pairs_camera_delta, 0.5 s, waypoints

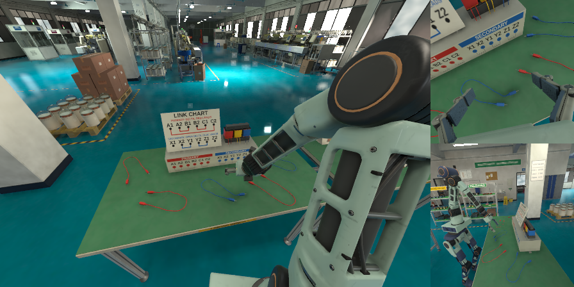R 138 156 751, 0 33 94, 100 1 -1, 138. Base. Camera 752, 0 -79 -61

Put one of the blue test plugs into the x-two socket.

position x=+0 y=+24 z=+10 rotation rx=-0.3 ry=+16.9 rz=+13.0 grip=-62
